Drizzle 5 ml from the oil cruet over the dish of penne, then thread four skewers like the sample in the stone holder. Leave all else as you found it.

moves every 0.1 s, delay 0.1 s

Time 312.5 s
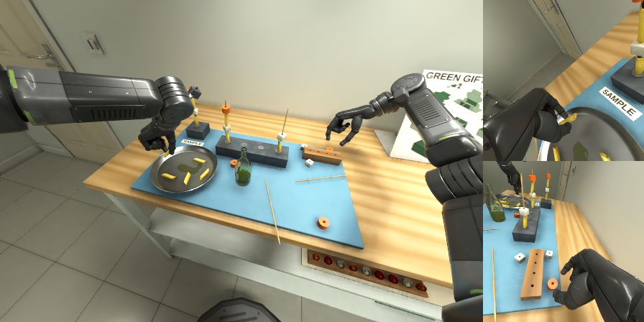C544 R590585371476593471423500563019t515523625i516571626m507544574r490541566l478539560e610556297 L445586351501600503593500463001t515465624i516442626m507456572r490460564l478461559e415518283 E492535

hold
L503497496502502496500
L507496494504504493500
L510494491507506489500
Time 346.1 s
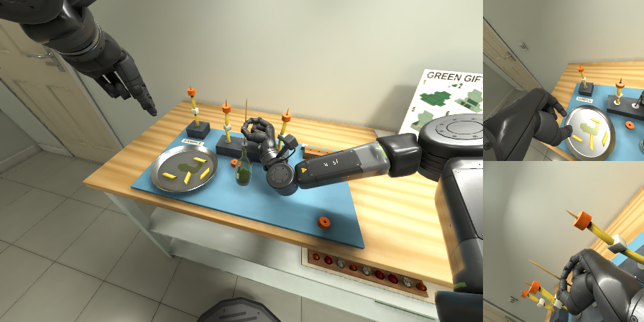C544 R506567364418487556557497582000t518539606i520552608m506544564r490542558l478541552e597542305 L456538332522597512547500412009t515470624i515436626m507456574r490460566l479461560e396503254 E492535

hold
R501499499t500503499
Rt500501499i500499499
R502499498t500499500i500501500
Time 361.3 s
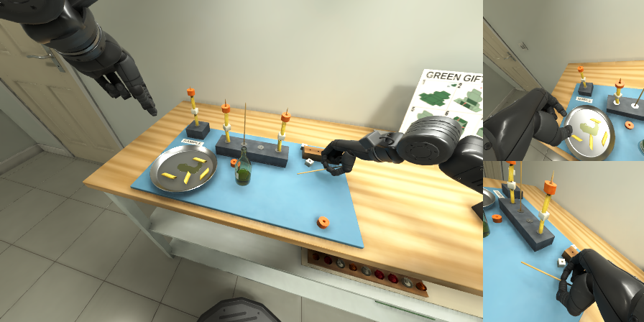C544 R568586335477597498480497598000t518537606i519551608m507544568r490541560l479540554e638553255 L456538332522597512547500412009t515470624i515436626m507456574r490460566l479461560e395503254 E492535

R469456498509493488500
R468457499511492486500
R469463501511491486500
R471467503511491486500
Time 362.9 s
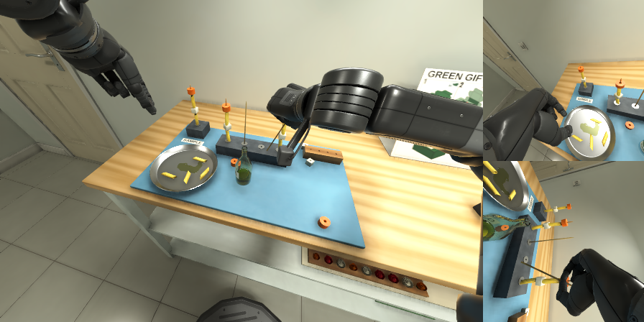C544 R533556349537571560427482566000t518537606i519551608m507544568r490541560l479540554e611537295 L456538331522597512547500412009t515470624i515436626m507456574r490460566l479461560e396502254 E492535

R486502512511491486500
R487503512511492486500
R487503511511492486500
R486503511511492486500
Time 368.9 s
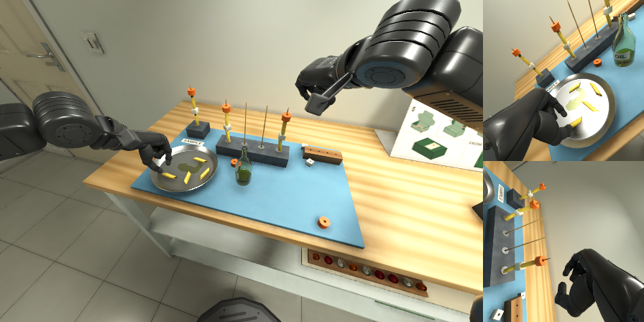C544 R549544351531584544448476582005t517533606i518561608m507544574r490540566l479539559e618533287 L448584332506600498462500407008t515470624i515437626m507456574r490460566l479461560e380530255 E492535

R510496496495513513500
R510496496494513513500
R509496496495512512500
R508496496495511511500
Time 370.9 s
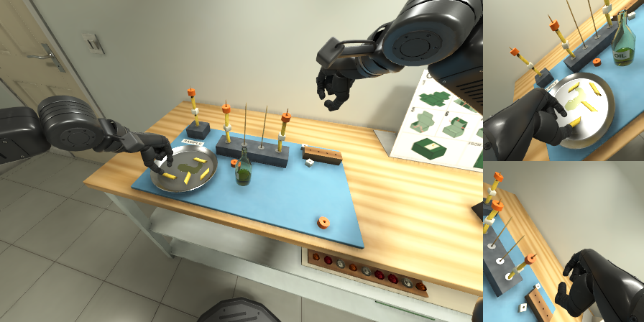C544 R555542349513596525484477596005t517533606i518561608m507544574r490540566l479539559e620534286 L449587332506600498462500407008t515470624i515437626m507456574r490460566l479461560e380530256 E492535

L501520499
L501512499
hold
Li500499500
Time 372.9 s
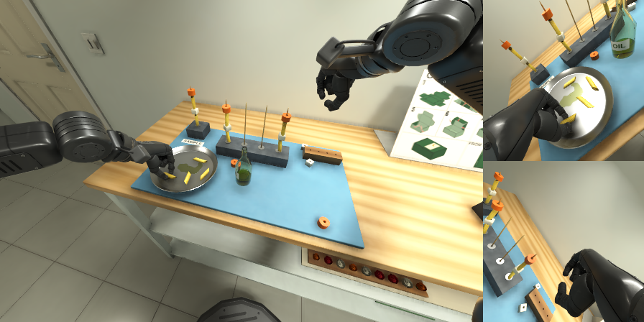C544 R555542349513596525484477596005t517533606i518561608m507544574r490540566l479539559e620534285 L449591332505600498462500407001t515465625i516442626m507456572r490460564l479461558e380532257 E492535

L500480499
hold
L500497499
hold
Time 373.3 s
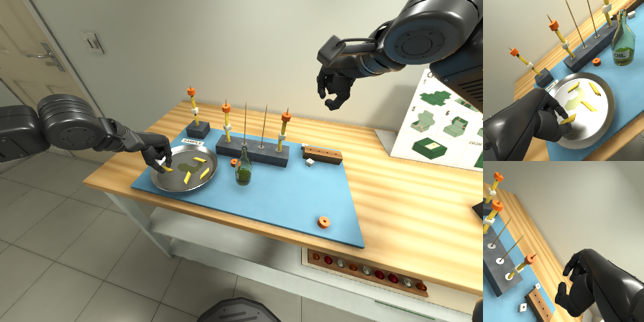C544 R555542348513596525484477596005t517533606i518561608m507544574r490540566l479539559e620534285 L449585332505600498462500407001t515465625i516442626m507456572r490460564l479461558e381529256 E492535

hold
L506495501504502501500
L512490503507505503500
L517485505511507505500
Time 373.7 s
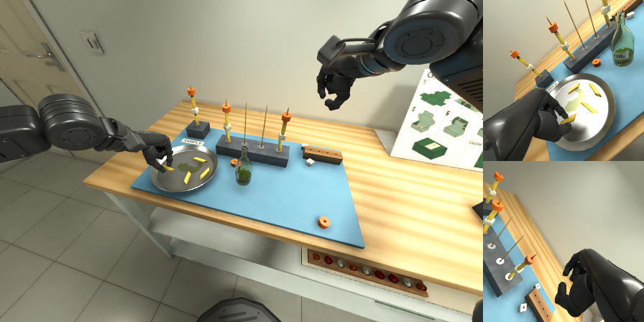C544 R555542348513596525484477596005t517533606i518561608m507544574r490540566l479539559e620534285 L450584333504600501460502408001t515465625i516442626m507456572r490460564l479461558e381529256 E492535

L520482506513509506500
L522481507515510507500
L522481507516511507500
L522482507516511507500
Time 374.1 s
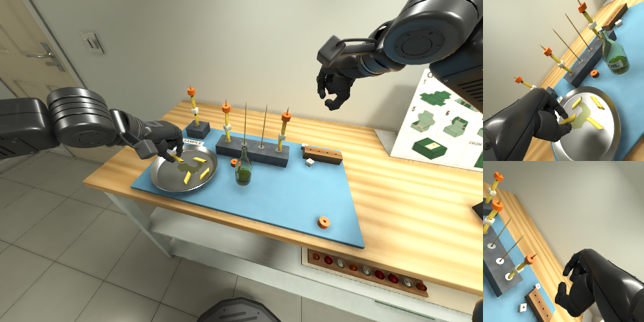C544 R555542348513596525484477596005t517533606i518561608m507544574r490540566l479539559e620534285 L458577337496598520448515416001t515465625i516442626m507456572r490460564l479461558e384526259 E492535

L521482507515511507500
L520483506515511507500e508493507
L519484506516511507500e507494506
L519484506516511507500
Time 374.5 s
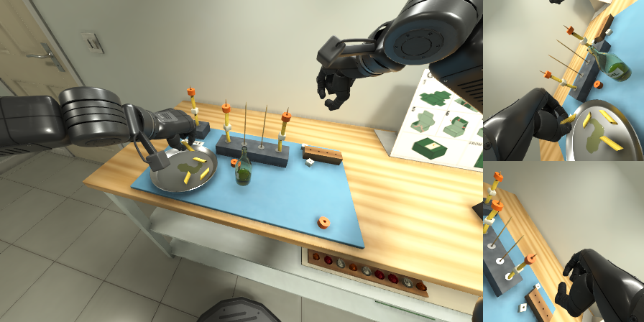C544 R555542349513596525484477596005t517533606i518561608m507544574r490540566l479539559e620534285 L467570341491590542433525430001t515465625i516442626m507456572r490460564l479461558e388523262 E492535

L518485506515511506500
L518485506515511506500
L518485506516511507500
L518484506516511507500
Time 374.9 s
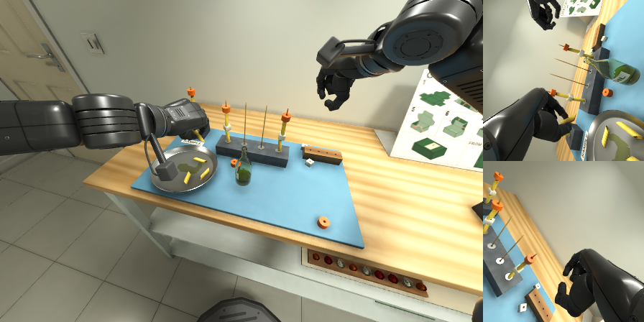C544 R555542349513596525484477596005t517533606i518561608m507544574r490540566l479539559e620534285 L475563345491578562421532448001t515465625i516442626m507456572r490460564l479461558e390522265 E492535

L518485506515511507500
L517485506516510507500
L517485506516510507500
L517485507515511507500e506501507
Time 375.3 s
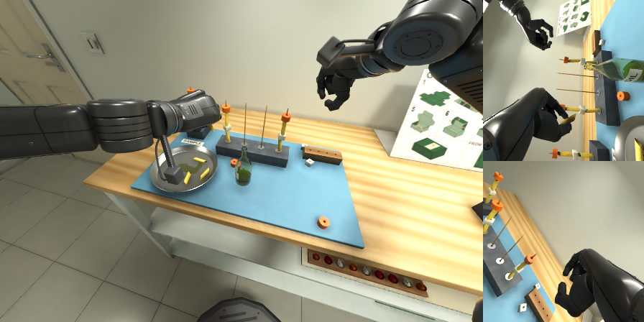C544 R555542349513596525484477596005t517533606i518561608m507544574r490540566l479539559e619534285 L482557348494561579411532468001t515465625i516442626m507456572r490460564l479461558e393523269 E492535

L517484508515511506500e507500507
L518484507516511507500e506503508
L518485507516511507500
L518484507516511507500
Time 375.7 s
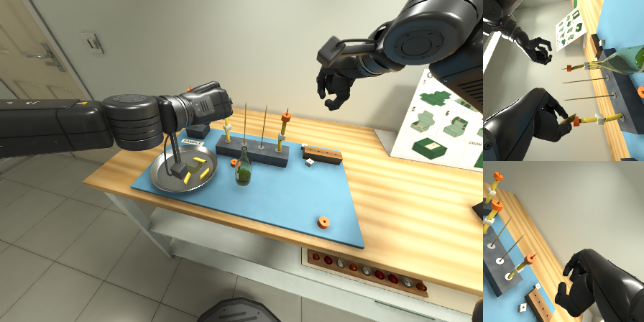C544 R555542349513596525484477596005t517533606i518561608m507544574r490540566l479539559e619534285 L490550352502542591404527490001t515465625i516442626m507456572r490460564l479461558e396524272 E492535

L517485508515511506500
L518483509515511506500
L519483509515511507500
L519483509515510507500
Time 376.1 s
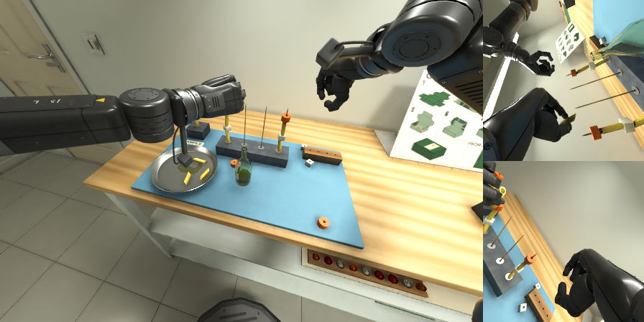C544 R555542349513596525484477596005t517533606i518561608m507544574r490540566l479539559e620534285 L499543357514522597402517510001t515465625i516442626m507456572r490460564l479461558e399527276 E492535

L518485508514510506500
L513495506511507504500
L507505504507504503500
L502507501503502501500
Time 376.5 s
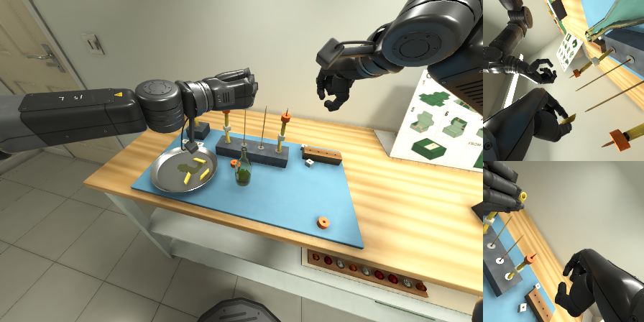C544 R555542349513596525484477596005t517533606i518561608m507544574r490540566l479539559e619534285 L506539360524507597403506523001t515465625i516442626m507456572r490460564l479461558e403529281 E492535

hold
hold
hold
hold
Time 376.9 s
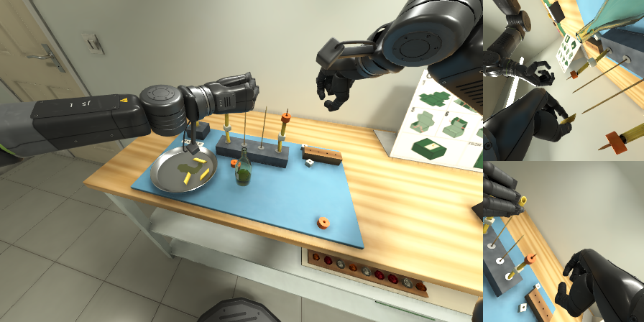C544 R555542349513596525484477596005t517533606i518561608m507544574r490540566l479539559e619534285 L506540361525505597403505525001t515465625i516442626m507456572r490460564l479461558e403532282 E492535

hold
hold
hold
L498504499500500501500
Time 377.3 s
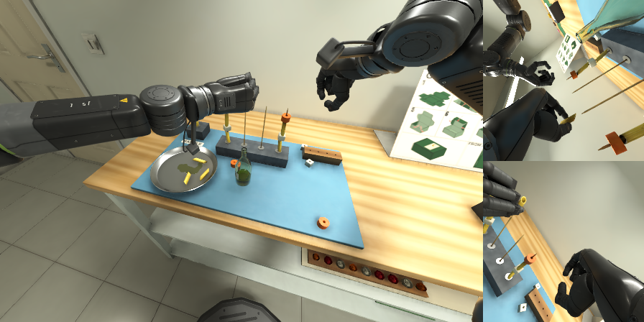C544 R555542349513596525484477596005t517533606i518561608m507544574r490540566l479539559e619534285 L506540361525505597403505525001t515465625i516442626m507456572r490460564l479461558e403532282 E492535

L498508499499500501500
L498510499
L499510499
L499511499
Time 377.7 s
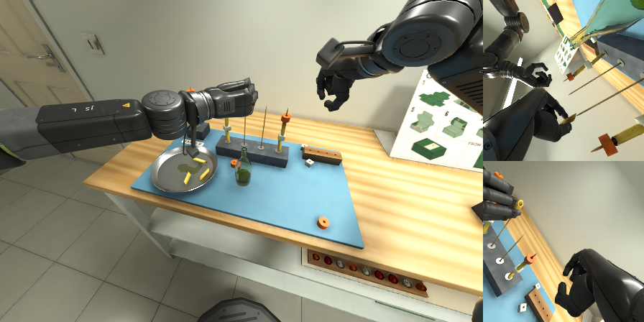C544 R555542349513596525484477596005t517533606i518561608m507544574r490540566l479539559e619534285 L506544361525507597403504525001t515465625i516442626m507456572r490460564l479461558e403534282 E492535

L499513499
L499520499
L499526499
L499528499498500501500
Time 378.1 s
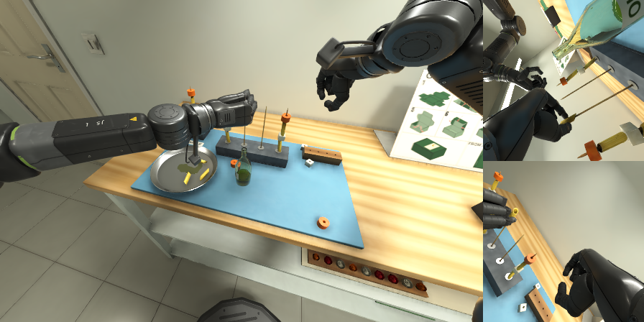C544 R555542349513596525484477596005t517533606i518561608m507544574r490540566l479539559e619534285 L506552361525507597403504525001t515465625i516442626m507456572r490460564l479461558e402540283 E492535

L499526499496500501500
L499520499493500502500
L499516499491500503500
L499513499490500503500
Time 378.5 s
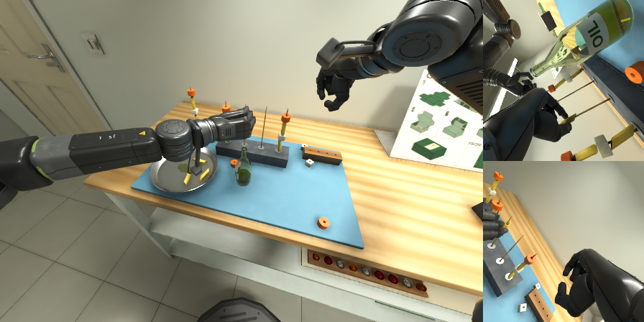C544 R555542349513596525484477596005t517533606i518561608m507544574r490540566l479539559e620534285 L506562361525514596403504524001t515465625i516442626m507456572r490460564l479461558e402546284 E492535

L500514499489500503500
L500513499489500503500
L499512499490500502500
L499513499490500502500
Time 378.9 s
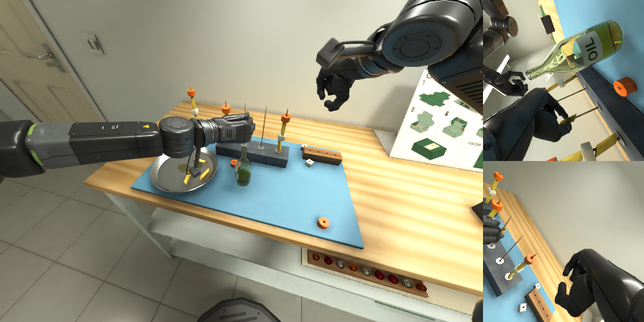C544 R555542349513596525484477596005t517533606i518561608m507544574r490540566l479539559e619534285 L506569361524530592403504524001t515465625i516442626m507456572r490460564l479461558e405537284 E492535

L499514500489500503500t500497499i500503499
L499513500489500503500
L500513499490500503500
L500512499491500503500
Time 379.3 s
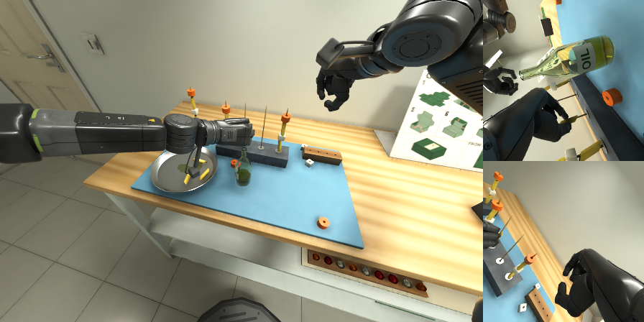C544 R555542349513596525484477596005t517533606i518561608m507544574r490540566l479539559e619534285 L506576361523544587403504523000t515464624i516444626m507456572r490460564l479461558e410529285 E492535

L499510500492500502500
hold
L499501499
hold
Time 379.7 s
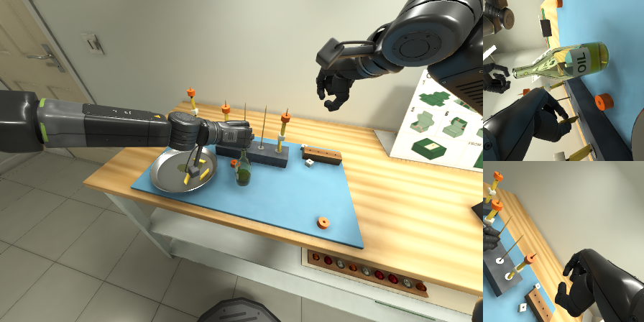C544 R555542349513596525484477596005t517533606i518561608m507544574r490540566l479539559e619534285 L506580361522552582403504523000t515464624i516444626m507456572r490460564l479461558e414524285 E492535

hold
hold
Rt500499501i499502502
Rt501493508i498510511
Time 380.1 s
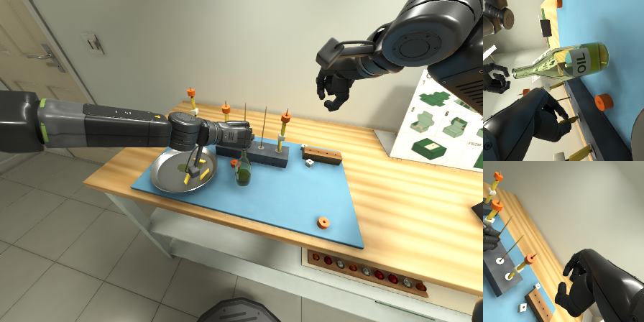C544 R555542349513596525484477596005t517533607i518561608m507544574r490540566l479539559e619534285 L506580361522552582403504523000t515464624i516444626m507456572r490460564l479461558e414524285 E492535

Rt501480517i497526517
Rt499463516i497535513
Rt500464508i500530504
Rt498477500
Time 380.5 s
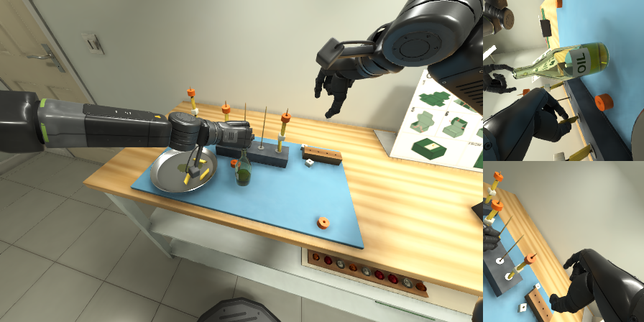C544 R555542349513596525484477596049t518504625i514594626m507544574r490540566l479539559e619534285 L506580361522552582403504523000t515464624i516444626m507456572r490460564l479461558e414524285 E492535

Rt498490498i501507498
hold
hold
Ri500501500
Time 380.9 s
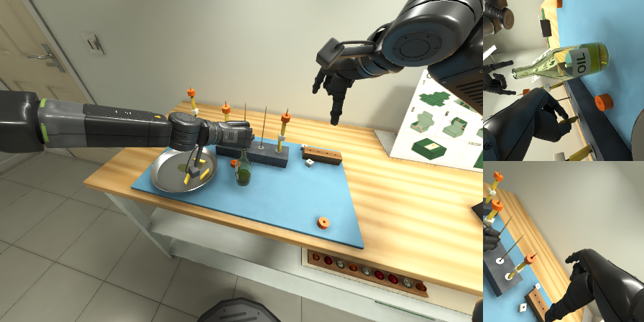C544 R555542349513596525484477596071t515488623i515605624m507544574r490540566l479539559e619534285 L506580361522552582403504523000t515464624i516444626m507456572r490460564l479461558e414524285 E492535

hold
hold
R500503501499498501500t500501500i500498500 L499498498
R502507504497495502500t500506501i500493502 L499498497t500499500i500501500
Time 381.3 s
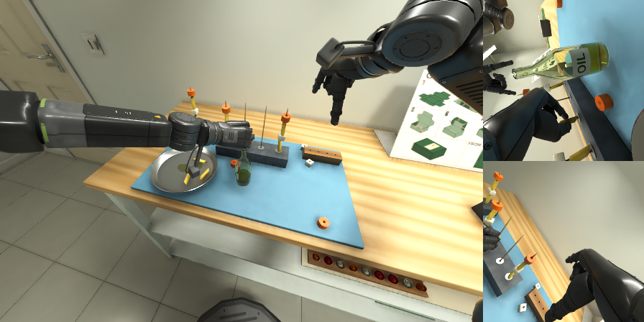C544 R555543349513596525483477596071t515488623i515606624m507544574r490540566l479539559e619534285 L506580361522552582403504523000t515464624i516444626m507456572r490460564l479461558e414524285 E492535

R504511507496492503500t500512501i500489501 L499498497t500501500i500499500
R504514509495489503500t500515501i500485501 L498497496i500499500
R505516511494488504500t500513500i500488500 L497494492t500502500i500498500
R505517512493487504500t500512500i500488500 L495490488499499500500t500503500i500497500
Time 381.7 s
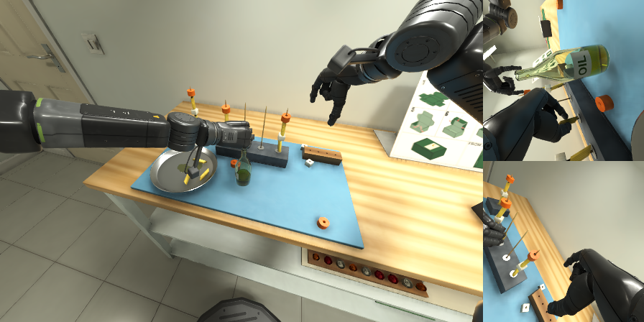C544 R556548352506598520472483594050t516502625i515591625m507544574r490540566l479539559e622538284 L506579360522552582403504523001t515465624i516443626m507456572r490460564l479461558e414523285 E492535

R505518511493487504500t500513500i500488500 L491482483499497498500t500506500i499493500m500500501r500500501l500500501
R505518511493487504500t500513500i500488500 L488475481498494496500
R504517511493487504500t500511500i500488500 L485471489496490492500t500503500
R504517512494487505500t500509500i500493500 L484470498495487490500m499500501r500500501
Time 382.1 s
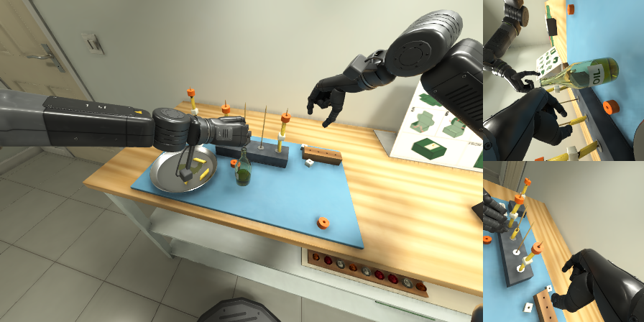C544 R559556357498600509456490589028t515517624i515576625m507544574r490540566l479539559e623542283 L502572353519553583402508517009t515471624i515437626m507456573r490460565l479461559e409518280 E492535

R504518512494487505500t500507500i500495500 L483470503494485489500
R505518512493487504500t500502500i500497500 L483469504494485488500
R505517511493487504500t500502499i500496499e493505509 L483471502494485488500e492491487
R505518511494487504500t501513496i502485496m500500498r500501498l500500499e491505512 L481474500494485489500
